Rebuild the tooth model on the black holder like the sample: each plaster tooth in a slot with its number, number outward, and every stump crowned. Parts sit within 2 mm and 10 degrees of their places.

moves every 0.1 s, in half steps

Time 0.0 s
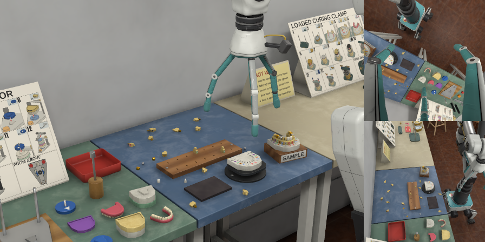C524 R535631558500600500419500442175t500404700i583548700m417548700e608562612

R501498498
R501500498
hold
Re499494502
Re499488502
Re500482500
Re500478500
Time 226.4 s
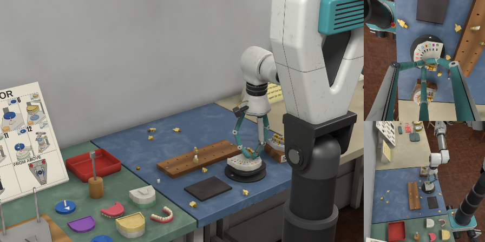C524 R550697631500600505474495597010t500494699i512505700m486506700e632595653

Rt500497500i502502500m498502500
Rt500488500i508506500m493506500
Rt500488501i509507500m495505500
Ri508506500m498502500
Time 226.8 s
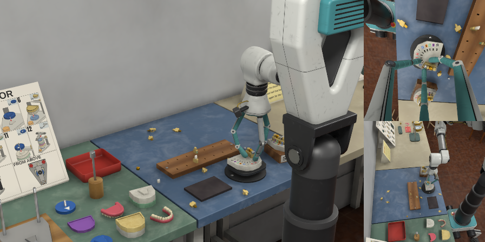C524 R550697631500600505474495597029t500483699i520511700m480511700e632595653

Rt500496501i503503500m502499500
Ri497499500
Rt500496501i495497500
Rm501500500
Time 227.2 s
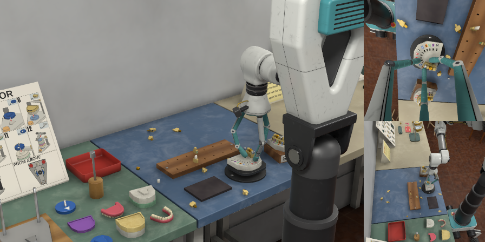C524 R550697631500600505474495597027t500482699i518510700m482510700e632595653

hold
Rt500496501
hold
R500498497t500494501i501501500m499501500
R500490497
R500480497t500495500
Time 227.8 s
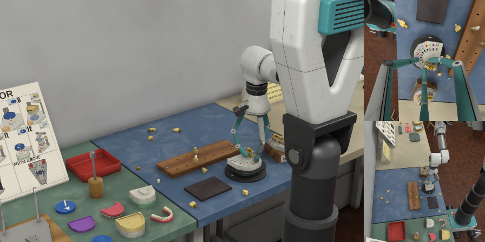C524 R550696631500600505474495597031t500476700i518511700m482511700e632595653

R500464497t500499500i501500500
R500454497501498498500t500502500
R499448492501492498500t500503500e504470508
R495452486501480498500
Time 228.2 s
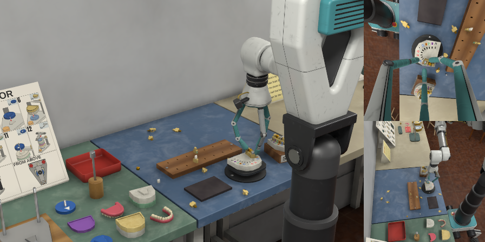C524 R550689631500600506472495596030t500478700i519510700m482511700e633592654

R492462471498458499500
R489478454498438496500
R485496439496420495500
R481510431496410495500e453500510
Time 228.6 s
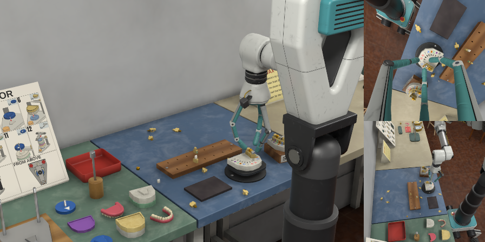C524 R548686624500600504441497580030t500478700i519510700m482511700e630589655

R479518427495406496500
R479524427495404496500
R481528426497404498500
R482534427496404499500e442512501
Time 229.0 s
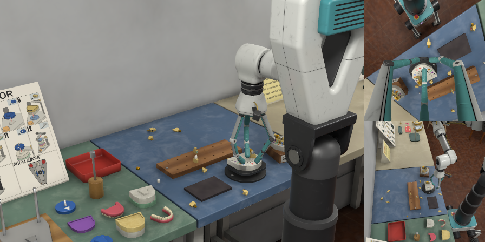C524 R545691612500600502407499537030t500478700i519510700m482511700e620591657

R483542430496408499500e440512500
R484548438496416499500
R487552453497434500500
R493548470497456500500
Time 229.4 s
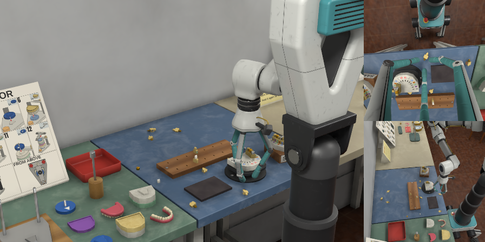C524 R542699603500600500400500493030t500478700i519510700m482511700e609594656

R498534483
R502518491500490500500
hold
hold
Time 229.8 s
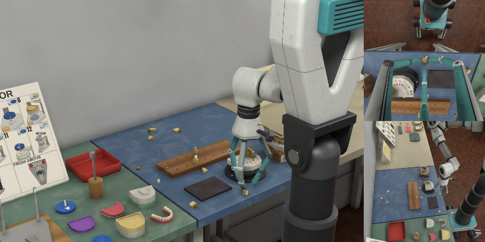C524 R542702602500600500401500486030t500478700i519510700m482511700e607596656

hold
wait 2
R498510496
R498520496
R498528496500498500500
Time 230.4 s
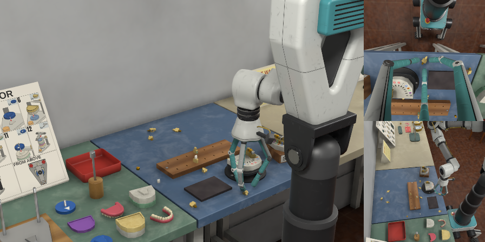C524 R542704602500600500401500486030t500478700i519510700m482511700e607597655

R499526494
R500522497
R500514497
R500508497
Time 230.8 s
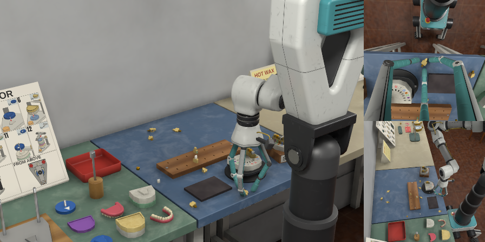C524 R542708602500600500401500485030t500478700i519510700m482511700e607599655

hold
hold
hold
Rt500506500i495498500m505497500
hold
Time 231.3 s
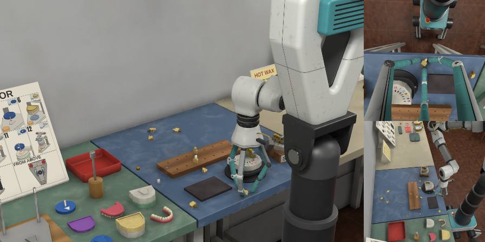C524 R542708601500600500401500485027t500480700i517510700m483510700e607600654

Rt500506500i495497500m505497500
Rt500506500i495497500m505497500
Rt500506500i495497500m505497500
Rt500502500i495497500m505497500
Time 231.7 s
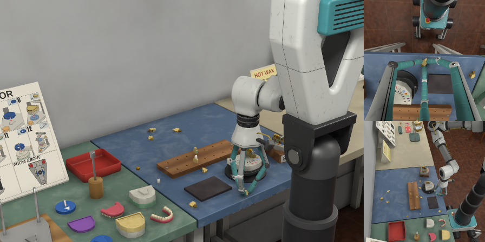C524 R542708601500600500401500485013t500487700i511507700m489507700e607600654

Rt500504498i496497498m504497498
hold
hold
hold
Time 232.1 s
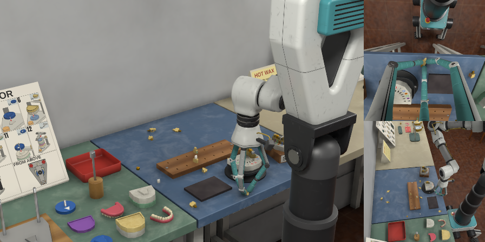C524 R542708601500600500401500485009t500490699i510506699m490506699e607600654

R500500497500512500500
R500500497500524500500
R498500499500536500500e512510497
R498500499500542500500
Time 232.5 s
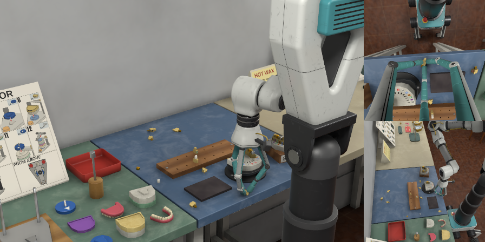C524 R542708601500600500400500499009t500490699i510505699m490506699e608601654

R497500498500544500500
R498500496500540500500
hold
R500500497500514500500
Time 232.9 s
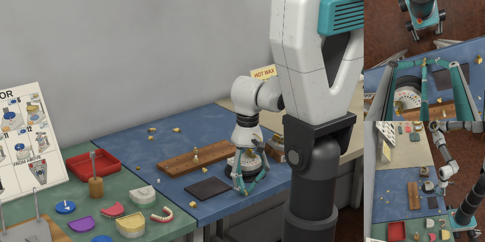C524 R542708601500600499402500519009t500490699i510505699m490506699e609603653

Rt500498500i500500499m500500499
Rt500493501i505503500m495503500
Rt500490501i508505500m492504500
Rt500491501m492504501
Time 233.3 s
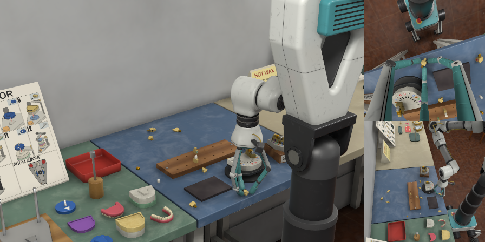C524 R542708601500600499402500520025t500481699i517509699m484509699e610604653

hold
hold
hold
R498492496510484497500t500502500i499500501m501499500
R499486494519466494500t500503499i497499500m504498499
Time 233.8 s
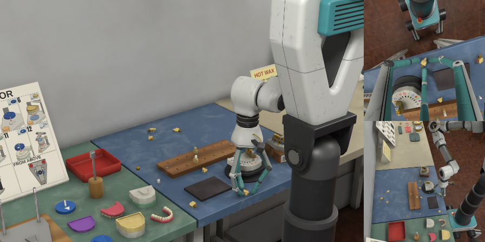C524 R542708602501600502401500516028t500480700i518510700m482510699e609604653

R498482493530442490500t500503499i497498499e421488499
R498482493536428485500t500499500i500499500m499500500e402492491
R496484492540418477500t500499501i501501501m498501501e396508480
R497488490542414471500i501501501e390516470
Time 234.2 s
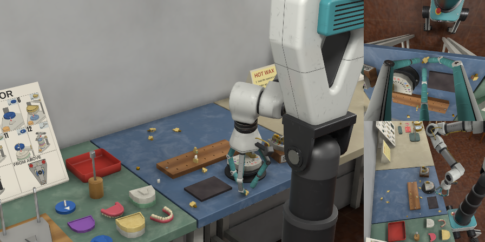C524 R542706602505597522403510477027t500480700i517510700m483510699e595603652

R497488490542414464500e377510461
R499490492543416459500e366500455
R498490493542420454500e362494444
R498492493538422449500e355482434
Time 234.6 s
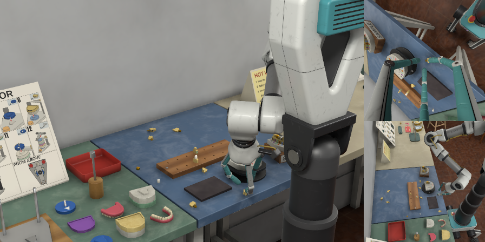C524 R542704603510587548430540441027t500480700i517510700m483510700e573604645

R498492493537426443500e360484423
R496494495537432440500e373490416
R499500494532442444500
R499504494526454452500
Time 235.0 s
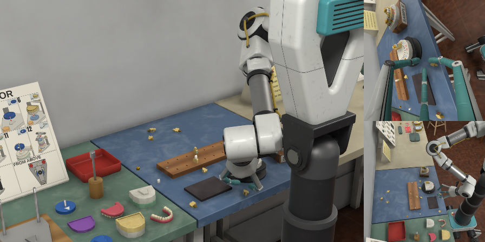C524 R542702604514572568473569433027t500480700i517510700m483510700e551603632

R501504496517472468500
hold
hold
hold
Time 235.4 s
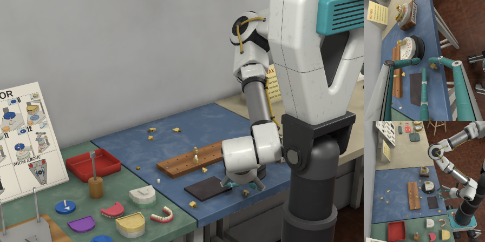C524 R542703604515567573487574434027t500480700i517510700m483510700e546604626

R500498497500500500500
R500498497
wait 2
R502510491500490500500
R505522484500480500500e509530492
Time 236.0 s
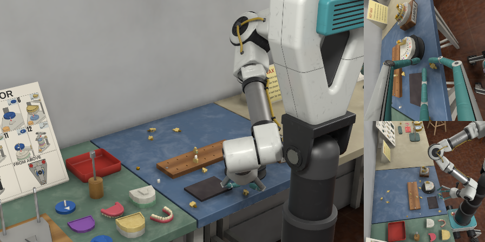C524 R542703603513567573488574434027t500480700i517510700m483510700e546604626

R506528479500476500500e529552494
R504526481500478500500e546562502
R504520488500484500500e542550504
R503516492e529532502
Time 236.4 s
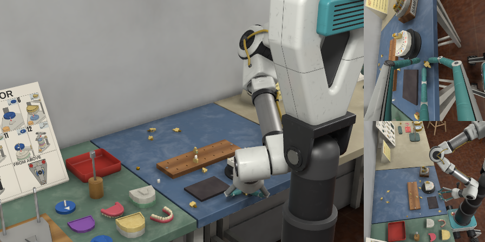C524 R542708601505567574496574433026t500480700i517508699m483508699e551613625

Re514516501
hold
Ri501505501m500505501
Ri501506501m500506501
Rt500504500i497504501m503504501
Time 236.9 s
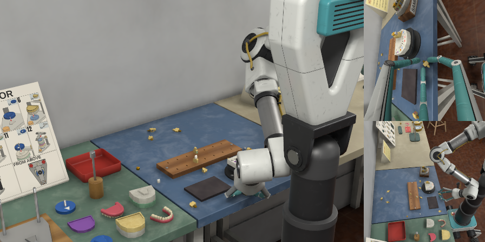C524 R542708601504567574497574433024t500480700i517506699m483506699e553615625

Rt500506500i496502501m505502501
Rt500506500i495501501m505501501
Rt500506500i495501501m506501501
Rt500506499i495501500m506500500
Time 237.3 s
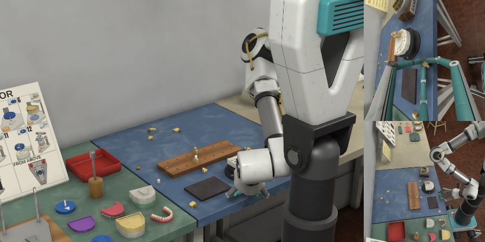C524 R542708601504567574497574433013t500488700i513504699m487504700e553615625

Rt500506500i499503500m502503500
Rt500505500
Rt500505500
Rt500502499i496501500m505501499
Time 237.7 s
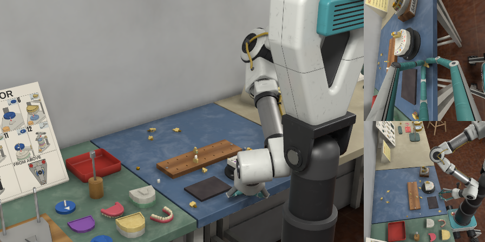C524 R542708601504567574497574433007t500495700i512504699m488503699e553615625

Rt500505498i491498498m511497497
Rt500507497i487496496m514495496
Rt500506497m513496495
Rt500507497m514495495
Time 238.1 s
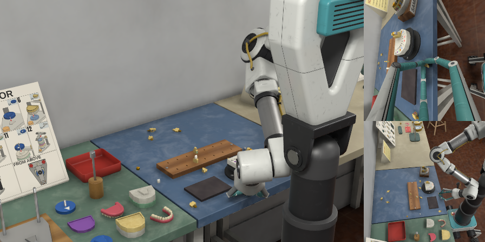C524 R542708601504567574497574433003t500497698i510502698m489503699e553615625

Rt500506498
Ri488498497m513496496
Rt500505498
hold
R500498497i488499496m514496495
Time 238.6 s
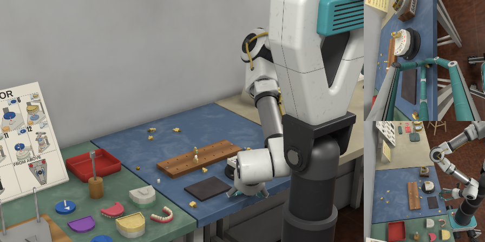C524 R542708601504567574497574433003t500498698i510502699m489502699e553615625

R500496497
R498490499
R500486497
R500482497t500503499m514496495
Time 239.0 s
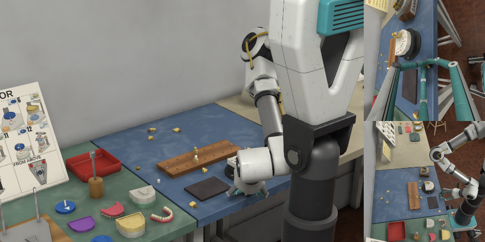C524 R542707601504567574497574433002t500499697i510504699m490501699e553614626

R500482497t500504499i489495496m513497496
hold
hold
hold
